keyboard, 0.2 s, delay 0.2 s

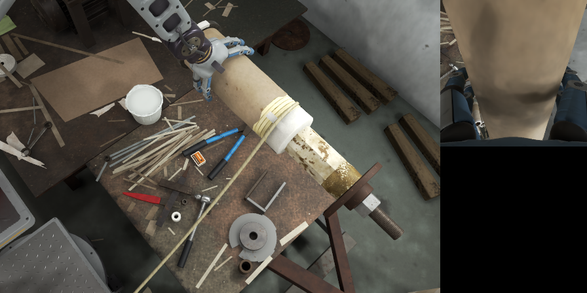R 48 805 595, 40 86 30, 65 -50 58, 126, tips 19 -79 144, 18 79 144, -18 79 144, -18 -79 144. Camera 1321, 4 90 42, 100 -5 0

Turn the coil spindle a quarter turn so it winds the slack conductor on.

> d2 f1 w2 i6 l6
